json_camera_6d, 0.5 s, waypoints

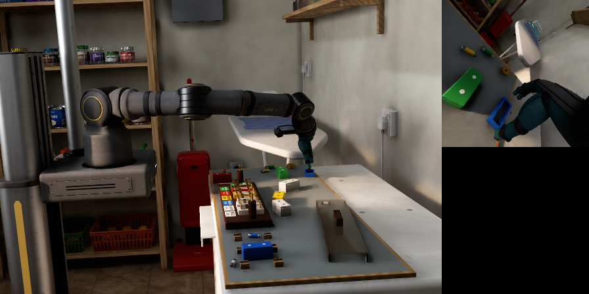R 270 49 1589, 22 96 15, 18 -19 96, 70, tips 13 -2 105, 20 81 105, 6 81 105. Base. Camera 399, -4 -98 -18
{"arm": {"position": [0.270, 0.049, 1.589], "rotation": [-0.960, 0.180, 0.216, 0.181, -0.192, 0.964], "gripper": 0.070, "thumb": [0.013, -0.002, 0.105], "index": [0.020, 0.081, 0.105], "middle": [0.006, 0.081, 0.105]}, "base": [0.000, 0.000, 0.000]}

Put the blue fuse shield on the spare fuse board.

{"arm": {"position": [0.271, 0.073, 1.594], "rotation": [-0.959, 0.180, 0.217, 0.182, -0.192, 0.964], "gripper": 0.071, "thumb": [0.013, -0.002, 0.105], "index": [0.020, 0.081, 0.105], "middle": [0.006, 0.081, 0.105]}, "base": [0.000, 0.000, 0.000]}
